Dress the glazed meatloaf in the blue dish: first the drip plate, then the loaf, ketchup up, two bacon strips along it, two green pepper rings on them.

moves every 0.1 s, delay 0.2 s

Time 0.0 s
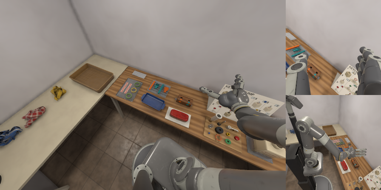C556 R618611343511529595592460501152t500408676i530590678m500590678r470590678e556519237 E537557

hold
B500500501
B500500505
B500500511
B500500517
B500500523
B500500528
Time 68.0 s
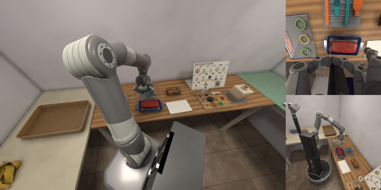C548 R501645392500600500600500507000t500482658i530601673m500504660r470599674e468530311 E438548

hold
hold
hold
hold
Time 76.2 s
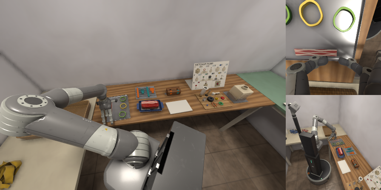C548 R424687369500600500519500402028t500473658i530624657m500525660r470624658e415561289 E438548

R500518500
R500517500
R501512500
R500507500
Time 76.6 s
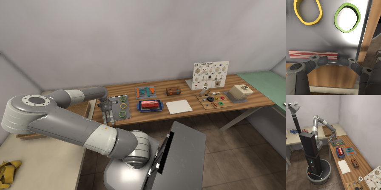C548 R424694369500600500521500402028t500473658i530624657m500525660r470624658e412566292 E438548

R500503500
hold
hold
R500502499500499500500t500504501m500495500
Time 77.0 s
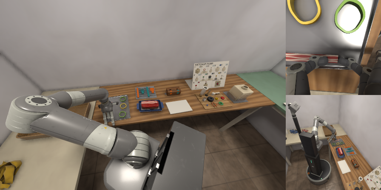C548 R424697370500600500520500402027t500474657i530624657m500525660r470624658e412567293 E438548

hold
Rm500495500
Rt500503501m500495500
Rm500495500
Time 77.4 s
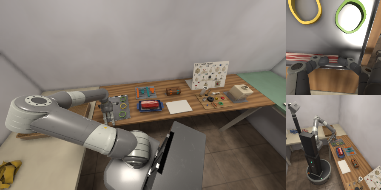C548 R424697370500600501521501402020t500477657i530624657m500520660r470624658e412566292 E438548

Rt500498501m500495500
Rt500497500m500494499
Rm500494499
Rm500495500
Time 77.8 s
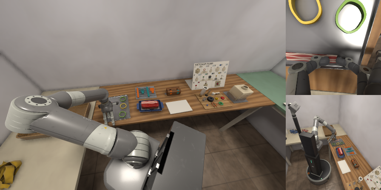C548 R424696370500600501521501402016t500477657i530624657m500516660r470624658e412566292 E438548

Rm500495500
Rm500495500
Rm500495500
Rm500495500
Rm500495500
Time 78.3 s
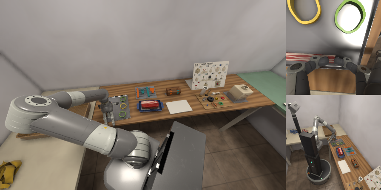C548 R424697369500600501521501402012t500475657i530624657m500510660r470624658e412566292 E438548

Rm500494500
R500501500t500502501m500499499
R500499500t500505500i500498502m500497498r500499500
R500495500t500506499i500493506m500496497r500495504
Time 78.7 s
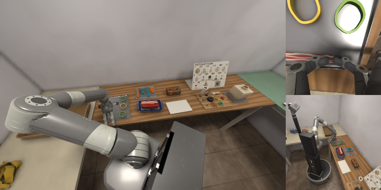C548 R424697369500600501521501402007t500475657i530624657m500505660r470624658e412566292 E438548

R500490500t500505499r500492506
R500485500t500504499i500492506r500494505
R500484500i500492506m500496499r500497502
R500485500i500492506r500499500
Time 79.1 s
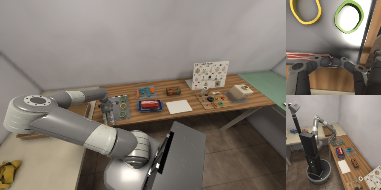C548 R424693369500600500521500402001t500479657i530619662m500504659r470614666e413564291 E438548

R500488500t500504499i500492505r500499500
R500492501i500492505m500495498r500496503
R500496500i500492505r500493504
Rt500504499i500492504r500494504
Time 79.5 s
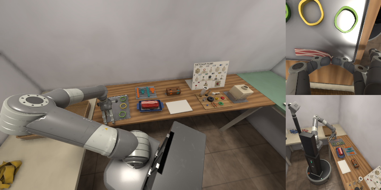C548 R424687369500600500521500402001t500480658i530609669m500504659r470611668e415561289 E438548

R500500500r500498501
Rr500497501
Rt500504498m500494497r500498501
R500499501r500497501
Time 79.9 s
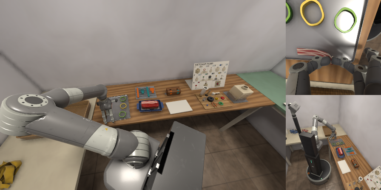C548 R424687369500600500521500402001t500480658i530600673m500504660r470606671e415561289 E438548

R499495507r500497502
R497489514
R495481524
R493475531r500499500
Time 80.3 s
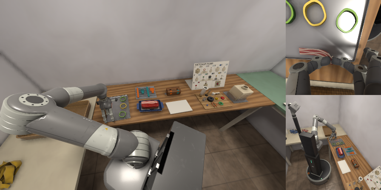C548 R424685372500600500521500402000t500480658i530600673m500504660r470601673e415561290 E438548

R493473535
R493474535
R493476534
R493479532
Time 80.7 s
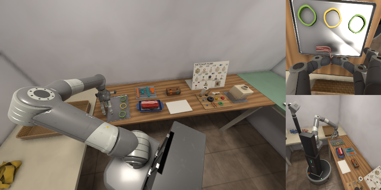C548 R421673387500600500521500402000t500480658i530600673m500504660r470600674e417561298 E438548

R495483526
R496487520
R500488513500499500500
R505488506500497500500
